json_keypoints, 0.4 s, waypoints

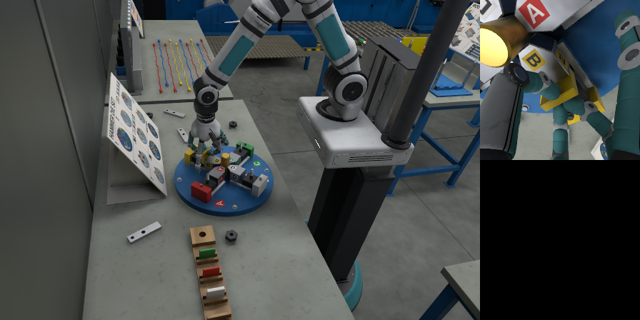R 508 -10 89, -2 -6 -100, 77 -64 2, 8, tips 0 -13 133, 89 -29 145, 6 10 133, -6 10 132, -89 -29 145. Base. Camera 602 956 835, -17 -76 -62, -98 16 8
{"arm": {"points": [510.6, -2.4, 209.1, 497.1, -0.7, 89.0, 518.9, -18.8, 89.7], "thumb": [0.0, -12.6, 133.2], "index": [89.2, -28.5, 145.3], "middle": [6.2, 10.2, 132.6], "ring": [-6.4, 10.2, 132.2], "little": [-89.2, -29.4, 145.4]}, "base": [0.0, 0.0, 0.000]}

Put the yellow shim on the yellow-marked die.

{"arm": {"points": [518.7, -4.4, 199.5, 501.1, -2.6, 80.4, 516.4, -15.5, 79.6], "thumb": [0.0, 5.1, 117.1], "index": [89.8, -29.3, 144.6], "middle": [4.1, -6.8, 119.6], "ring": [-5.4, -4.8, 121.2], "little": [-89.1, -29.4, 145.5]}, "base": [0.0, -0.1, 0.000]}
